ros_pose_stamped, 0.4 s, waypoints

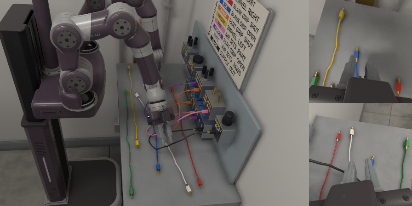R 378 -311 127, 21 -61 -77, -93 -37 4, 21. L 369 195 96, -2 59 -81, 100 1 -1, 24. Base. Camera 175 -955 888, 16 74 -65, 99 -13 9
right_pose: {position: {x: 0.3783, y: -0.3112, z: 0.1274}, orientation: {x: 0.781, y: -0.523, z: 0.271, w: 0.206}}
right_gripper: {position: 0.0215}
left_pose: {position: {x: 0.3692, y: 0.1952, z: 0.0963}, orientation: {x: -0.671, y: -0.674, z: -0.213, w: 0.223}}
left_gripper: {position: 0.0235}
base: {forward: 0.0000, left: 0.0000, turn_left: 0.000}

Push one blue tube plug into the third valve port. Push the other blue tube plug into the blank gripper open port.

right_pose: {position: {x: 0.3577, y: -0.3254, z: 0.0750}, orientation: {x: 0.692, y: -0.630, z: 0.254, w: 0.246}}
left_pose: {position: {x: 0.3662, y: 0.2044, z: 0.0550}, orientation: {x: -0.613, y: -0.727, z: -0.201, w: 0.234}}
